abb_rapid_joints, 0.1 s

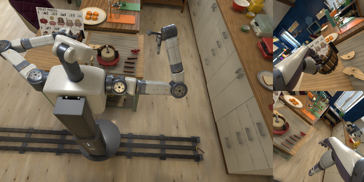R joints -43 86 92 114 94 -101 20, 375 -459 1286, 0 0 -100, 100 0 0, 96, tips 15 -12 123, 21 106 124, 4 106 125, -13 107 122, -28 104 102. L joints 90 55 -85 127 36 -83 82, 566 200 1132, 36 3 -93, -92 -13 -36, 3, tips 15 -38 124, 23 -56 126, 7 -56 125, -10 -43 56, -22 -41 51. Torso joints 752. Base. Camera -428 -269 2023, 51 -6 -86, 2 -100 8
T_ROB_R: MoveAbsJ [-42.9,86.1,91.6,114.0,94.2,-100.9,20.5], vmax, fine, tool0;
T_ROB_R: g_MoveTo 96.0;
T_ROB_R: Set_thumb [14.9,-12.0,123.1];
T_ROB_R: Set_index [21.1,105.7,124.2];
T_ROB_R: Set_middle [3.9,106.3,125.3];
T_ROB_R: Set_ring [-12.5,106.7,121.6];
T_ROB_R: Set_little [-28.1,104.4,102.2];
T_ROB_L: MoveAbsJ [89.5,55.3,-84.7,127.3,35.6,-82.7,82.0], vmax, fine, tool0;
T_ROB_L: g_MoveTo 3.2;
T_ROB_L: Set_thumb [15.3,-37.7,123.9];
T_ROB_L: Set_index [23.4,-55.8,125.6];
T_ROB_L: Set_middle [6.9,-56.1,125.1];
T_ROB_L: Set_ring [-10.5,-42.9,55.8];
T_ROB_L: Set_little [-22.0,-41.5,51.1];
Set_torso [751.8];
Set_base [0.0,0.0,0.0];

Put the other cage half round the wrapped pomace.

T_ROB_L: MoveAbsJ [90.0,49.4,-84.4,132.5,35.8,-87.9,85.2], vmax, fine, tool0;
T_ROB_L: g_MoveTo 0.0;
T_ROB_L: Set_thumb [18.6,-57.8,115.8];
T_ROB_L: Set_index [20.9,-43.1,120.4];
T_ROB_L: Set_middle [5.2,-45.7,120.3];
T_ROB_L: Set_ring [-10.7,-43.2,55.4];
T_ROB_L: Set_little [-21.3,-40.7,51.8];
